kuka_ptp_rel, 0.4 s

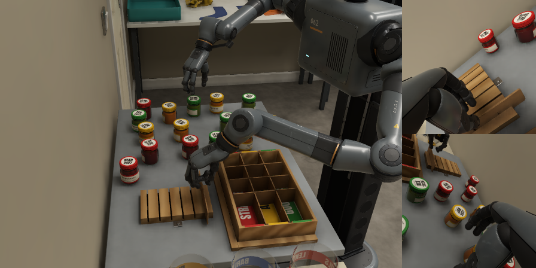R joints -45 78 24 139 71 -44 5, 402 -339 155, 0 0 -100, 88 47 0, 63, tips 16 7 123, 27 86 124, 6 87 124, -13 40 67. L joints 29 41 -47 109 25 -67 42, 582 96 88, 0 -1 -100, -95 30 0, 14, tips 17 -32 124, 25 -62 125, 6 -62 125, -13 -40 67. Torso joints 667. Camera 956 889 793, -36 -77 -53, -91 42 0

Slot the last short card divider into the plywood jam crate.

R: GRIP(63.1)
L: PTP_REL {A1 -1.20, A2 -0.67, A3 -1.05, A4 -1.86, A5 -1.50, A6 2.56, A7 -0.35}
L: GRIP(14.0)
